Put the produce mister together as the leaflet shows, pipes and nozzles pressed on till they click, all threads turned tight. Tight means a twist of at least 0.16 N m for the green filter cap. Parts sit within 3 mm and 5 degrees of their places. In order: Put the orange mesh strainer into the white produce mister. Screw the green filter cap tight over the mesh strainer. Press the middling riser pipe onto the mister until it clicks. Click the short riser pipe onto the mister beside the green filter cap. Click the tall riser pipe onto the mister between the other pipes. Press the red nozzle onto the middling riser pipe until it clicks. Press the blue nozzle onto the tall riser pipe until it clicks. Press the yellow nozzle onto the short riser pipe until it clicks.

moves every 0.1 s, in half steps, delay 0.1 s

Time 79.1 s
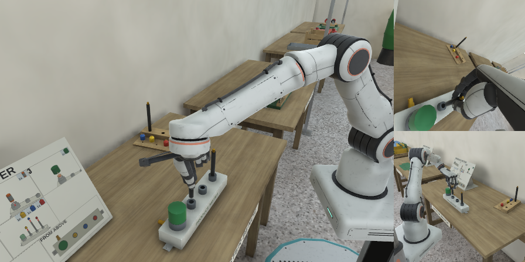C529 R497636421516598512483491598005t521553676i534578677m509581677r485561580l469559572e588541418

hold
R503506501
R502512499498500501500
R502516499
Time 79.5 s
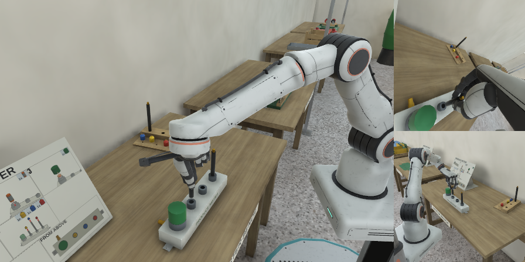C529 R497636421516598512483491598005t522553676i534578677m508580677r486561579l469559572e587541418

R501516502
R502514503
R504510502
R503510501
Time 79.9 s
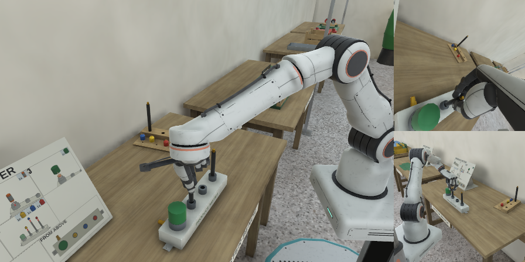C529 R496640421516598511483491598005t522553676i534578677m508580677r486561579l469559572e587542418

R501510502
R501506502
hold
hold
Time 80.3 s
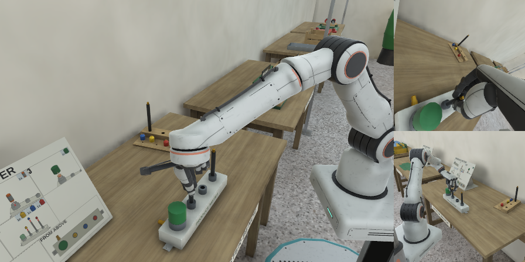C529 R496642421516598511483491598005t522553676i534578677m508580677r486561579l469559572e586543418

R503508501t500516495i498493498m500491496
R503518501t502527490i497488496m500486493r500500501l501500501
R503520501t503536485i496483494m499482491
R503516501t503535484i496483493
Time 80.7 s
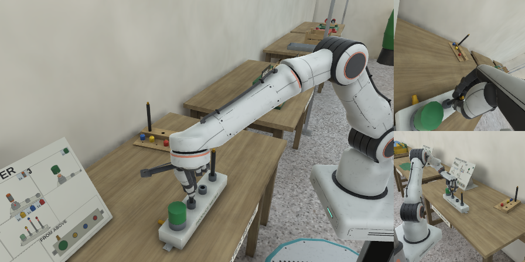C529 R497645420516598511483492598004t522554676i534577678m508580677r486561580l469559572e585543418

R503520501m499481490r500500499
R503528501t504534485l500500499
R504532500t505534485i496483493m501482492
R505536501
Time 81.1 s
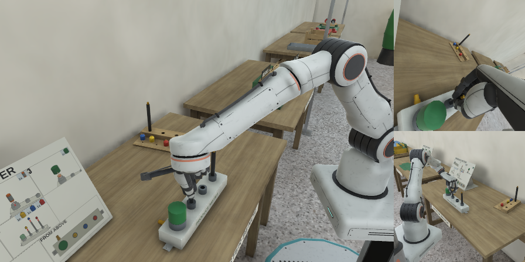C529 R496646420515598511483491598000t520557675i533575677m507581677r486561580l469559573e585544417

hold
R504534502
hold
hold
R504520502
